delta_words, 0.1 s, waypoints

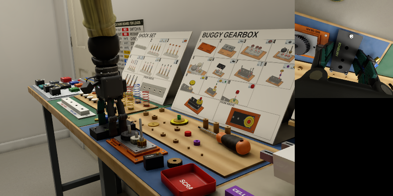R -118 273 813, 0 100 0, -49 0 87, 68. Camera 291, -1 24 97, 100 6 0

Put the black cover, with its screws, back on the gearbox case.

R right 0 tipaway 0 close 18
